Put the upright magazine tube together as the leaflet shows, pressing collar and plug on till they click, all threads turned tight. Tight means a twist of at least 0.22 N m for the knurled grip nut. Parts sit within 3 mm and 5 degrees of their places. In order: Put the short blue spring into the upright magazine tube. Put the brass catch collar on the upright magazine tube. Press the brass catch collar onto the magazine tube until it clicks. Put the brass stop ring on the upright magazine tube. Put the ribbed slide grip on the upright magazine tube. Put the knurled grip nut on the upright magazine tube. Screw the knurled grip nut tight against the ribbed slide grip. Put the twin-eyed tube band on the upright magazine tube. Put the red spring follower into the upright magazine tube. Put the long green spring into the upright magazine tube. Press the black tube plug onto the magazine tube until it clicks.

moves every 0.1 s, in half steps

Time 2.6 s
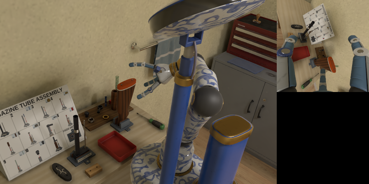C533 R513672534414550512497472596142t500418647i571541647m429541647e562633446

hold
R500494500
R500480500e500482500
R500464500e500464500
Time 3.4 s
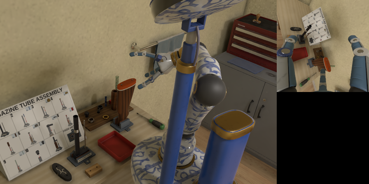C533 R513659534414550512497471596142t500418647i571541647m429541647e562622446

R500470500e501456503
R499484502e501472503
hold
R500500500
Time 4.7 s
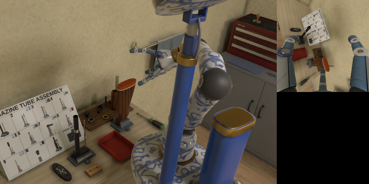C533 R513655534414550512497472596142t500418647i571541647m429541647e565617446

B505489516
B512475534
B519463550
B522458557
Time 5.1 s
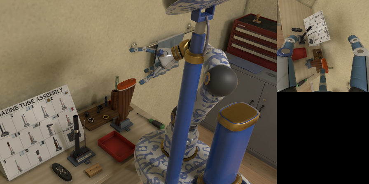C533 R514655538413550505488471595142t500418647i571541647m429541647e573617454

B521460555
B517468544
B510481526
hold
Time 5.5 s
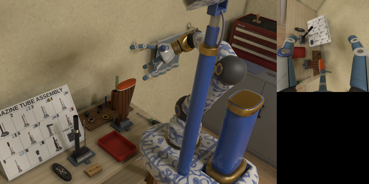C533 R514655545414550493476472593142t500418647i571541647m429541647e584617469

hold
hold
hold
hold
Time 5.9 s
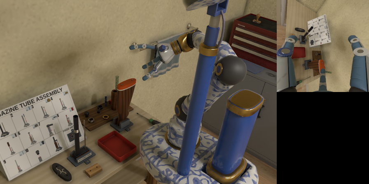C533 R514655544414550493476472593142t500418647i571541647m429541647e584617469

hold
hold
R499502504499502499500
R497510511493508493500e500496508
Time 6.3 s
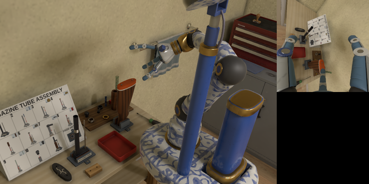C533 R514655544414550493477472593142t500418647i571541647m429541647e583617469

R494520523485516487500e503490517
R491532537477524483500e503486525
R488540548473534479500e500482534
R486546559472542474500e498480538
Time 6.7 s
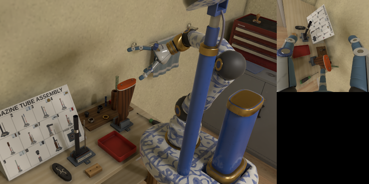C533 R513661550418558498487486598142t500418647i571541647m429541647e584614475

R484550566472550474500e496478544
R480550573473556476500e493478549
R473546578477562480500e490478552
R464540578483564486500e486480554
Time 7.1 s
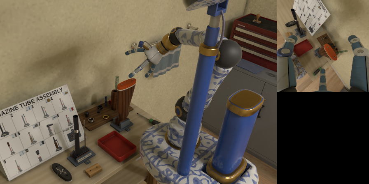C533 R508673567434574514528507596142t500418647i571541647m429541647e582609486

R456532578489564494500e481480555
R444522572493562504500e477482556
R435512565497558511500e473486552
R426504553500550520500e471488548
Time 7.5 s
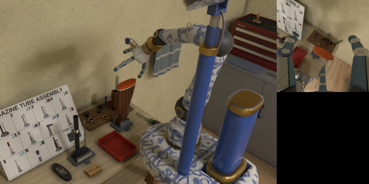C533 R497678583445576535566514574142t500418647i571541647m429541647e577605498

R421498539501542527500e470490544
R419492526500534531500e471492539
R422488515500526531500e473496532
R431488507498520530500e476498527
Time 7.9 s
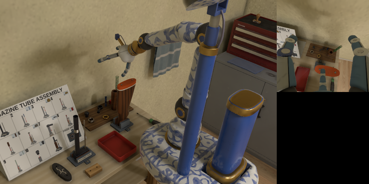C533 R483677589443567548578527557142t500418647i571541647m429541647e570603507

R443490500497514525500
R459492496498508518500
R476494496500504511500
R489496497
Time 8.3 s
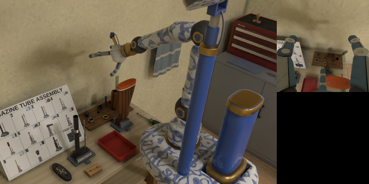C533 R472675590437558552578540549142t500418647i571541647m429541647e566603510

hold
hold
hold
R500510506501496493500t500506500i495497500m505497500
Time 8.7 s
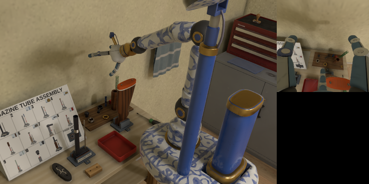C533 R471675589437557552577541549142t500418647i571541647m429541647e566603510

R498520516503492486500t500511500i491495500m509495500
R497528523503488483500t500511500i490494500m510494500
R498530524503486480500t500509500i491495500m509495500
R497530523504486479500t500507500i491495500m509495500
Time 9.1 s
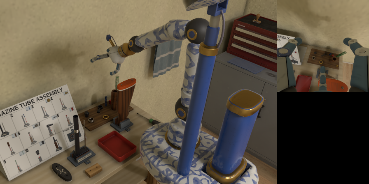C533 R471681594441565548577529557120t500432647i559534647m441534647e562603515

R498530524504486479500t500505500i491495500m509495500
R498532524503486480500t500505500i491495500m509495500
R498532524503486480500t500506500i491495500m509495500
R500532523503486480500t500507500i491495500m509495500
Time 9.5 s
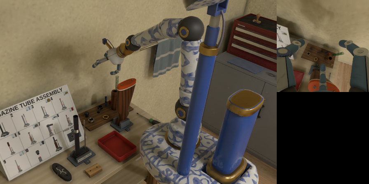C533 R471688599446572544574516565098t500439647i548528647m452528647e556604521

R498532521502486479500t500508500i490494500m510494500
R498530521502484479500t500508500i490494500m510494500e467508524
R498532521502484482500t500508500i490494500m510494500e466510522
R498532521502484482500t500508500i490494500m510494500
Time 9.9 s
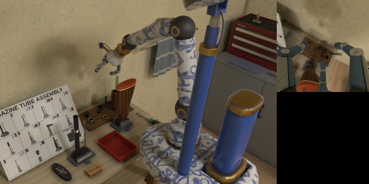C533 R470694602451578540569506573077t500448647i538522647m462522647e550606526

R498532521502484482500t500508500i489494500m511494500
R498532521502482482500t500511500i489494500m511494500
R498532521500482480500t500512500i489493500m511493500
R498534521499482482500t500513499i489493499m511493499
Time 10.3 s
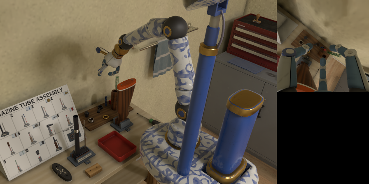C533 R470702607459585533558496582046t500462647i524514647m476514647e544608533

R498534518500482483500t500513499i494497499m506497499
R498534518500482483500t500513500i495497500m505497500
R498532518497482483500t500512500
R500534520497482483500t500503499i493496498m507496498
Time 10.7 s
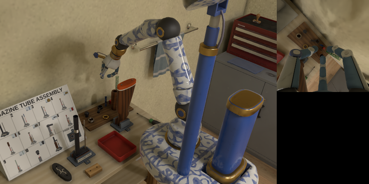C533 R470710611466590527545490589026t500477647i518510647m482510647e538612539

R500534520499482484500t500513494i480489489m520489489
R498534518499482484500t500502500i498499499m502499499
R498534518497480483500t500509497i492496496m508496496
R497534517496480484500t500496503i510506505m490506505
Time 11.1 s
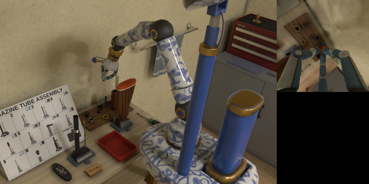C533 R470717615474594521530487594007t500484644i508505643m492505643e533618546

R498534516497480486500t500497502
R500534517497480486500m491505504
R500534517497480486500
R498536518494480486500
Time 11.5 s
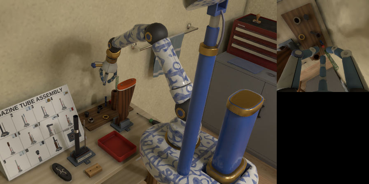C533 R470725618481597515515487598023t500480646i516510646m483510647e528624553

R498536516494480486500
R498536516494480486500
R500536514496480487500
R500534514494480489500
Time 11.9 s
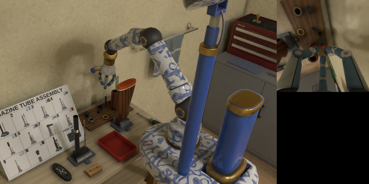C533 R470732621489599509499491600023t500480647i517510646m483510647e523632560

R500532514493482490500
R499534513493488490500
R499536513492494489500
R500536511492498489500
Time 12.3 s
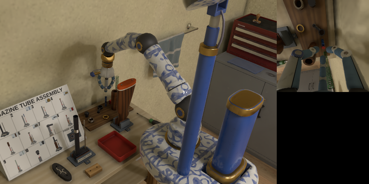C533 R470740624497600502491497600023t500480647i517510646m483510647e520641565

R500532508493500490500
R499520504
R499508501499500499500
hold
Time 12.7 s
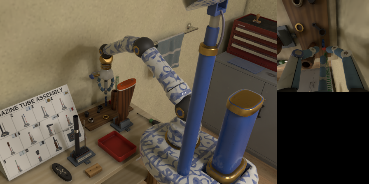C533 R470743625500600500491500600023t500480647i517510646m483510647e517647568

hold
R500520500
R501540501
R501546501
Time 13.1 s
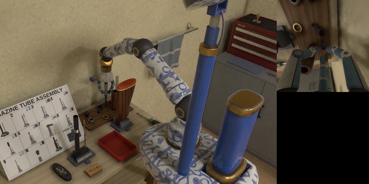C533 R470749625500600500491500600023t500480647i517510646m483510647e516649569

R500540500
R500530500
R500520500
hold
